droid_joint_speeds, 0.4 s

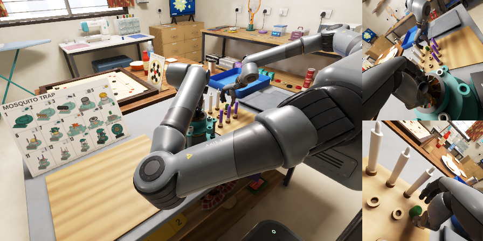R joints 75 67 -90 92 -120 43 -121, 620 -207 59, 0 0 -100, 100 -1 0, 42, tips 17 18 124, 26 77 125, 6 76 125, -13 40 66. L joints 32 63 -27 127 78 -69 -3, 505 129 182, 0 -1 -100, -49 87 -1, 27, tips 17 -23 123, 25 -65 125, 6 -66 124, -14 -60 121. Torso joints 603. Base. Camera -22 574 598, 68 -48 -55, -60 -80 -4

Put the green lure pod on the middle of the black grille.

[-0.06, -0.05, -0.02, -0.05, -0.06, -0.06, 0.02, 0.87, 0.000, 0.021, 0.000, -0.002, -0.026, 0.000, 0.000, -0.026, 0.000, 0.000, 0.000, 0.000, 0.01, 0.01, 0.02, 0.01, 0.02, -0.01, 0.00, 0.67, -0.002, 0.025, 0.003, 0.002, -0.019, 0.003, 0.000, -0.014, 0.002, -0.001, -0.009, 0.000, 0.000, 0.000, 0.000, 0.000]
